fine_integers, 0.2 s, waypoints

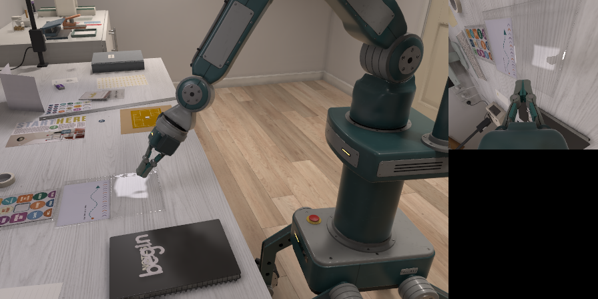R 630 163 67, 60 12 -79, -78 -14 -61, 0. Base. Camera 542 860 476, -11 -88 -46, -99 12 0
62963,16264,6661,-19743,16478,-5480,0,0,0,0

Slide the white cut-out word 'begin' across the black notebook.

62853,20284,6802,-19432,16353,-5818,0,-3,-9,2
